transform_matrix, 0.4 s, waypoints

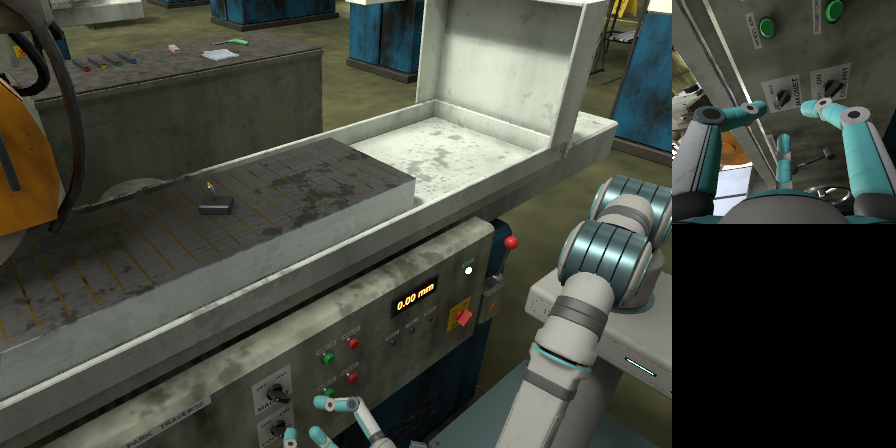R 711 -147 882, 10 -99 -3, 66 9 -75, 55, tips 0 -37 179, 33 19 179, -32 19 179. Camera 998 258 1584, -54 -65 -54, -77 64 0
matrix: -0.744 0.661 0.096 0.711 -0.052 0.086 -0.995 -0.147 -0.666 -0.745 -0.029 0.882; gripper: 0.055; thumb: 0.000 -0.037 0.179; index: 0.033 0.019 0.179; middle: -0.032 0.019 0.179

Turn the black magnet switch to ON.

matrix: -0.743 0.662 0.099 0.713 -0.053 0.089 -0.995 -0.157 -0.668 -0.744 -0.031 0.882; index: 0.032 0.019 0.179; middle: -0.033 0.018 0.179
